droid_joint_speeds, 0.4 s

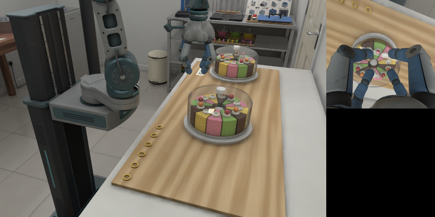R joints 28 -57 -16 114 2 81 -36, 429 44 231, 1 0 -100, 45 90 0, 50, tips 0 -34 158, 35 0 158, 0 35 158, -35 0 157. Torso joints 585. Base. Camera 622 -848 574, -29 82 -49, 94 33 0

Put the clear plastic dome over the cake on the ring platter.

[-0.04, -0.50, -0.68, 0.49, -0.10, 0.18, 0.56, 0.69, 0.000, 0.000, 0.000, 0.000, 0.000, 0.000, 0.000, 0.000, 0.000, 0.000, 0.000, 0.000, 0.000, 0.000, 0.000, 0.000]
